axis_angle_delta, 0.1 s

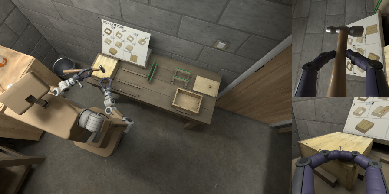R 425 -69 82, 82 57 0, 57 -82 0, 0, tips 0 -7 130, 0 5 131. L 382 -24 268, 78 -61 14, 12 -7 -99, 15, tips 0 18 146, 0 -14 146. Base. Camera -16 -629 1385, 29 12 -95, 35 -94 -1

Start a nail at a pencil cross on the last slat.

right position: 0.0 0.0 0.0; thumb: 0.0 0.3 -0.2; index: 0.0 -0.6 -0.4
left position: 0.0 0.1 0.1; rotation: -1.00 0.01 0.05 0.5; gripper: 0.0; thumb: 0.0 -2.9 -1.4; index: 0.0 3.6 -2.3
base: 0.0 0.0 0.0
